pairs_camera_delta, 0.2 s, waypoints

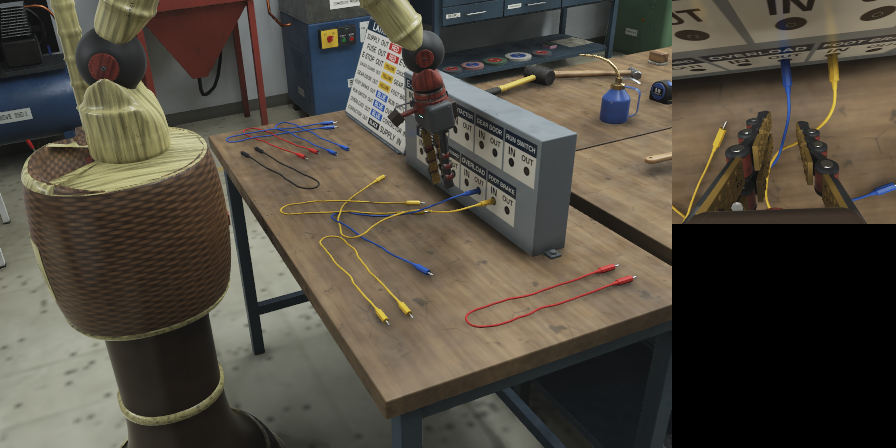R 233 -104 1423, 23 83 51, 31 44 -85, 26. Base. Camera 716, -7 -88 -47

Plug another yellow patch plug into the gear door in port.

position x=-32 y=-2 z=+28 rotation rx=-0.3 ry=+8.4 rz=+10.8 | base forward=+0 left=+0 turn_left=+0.0
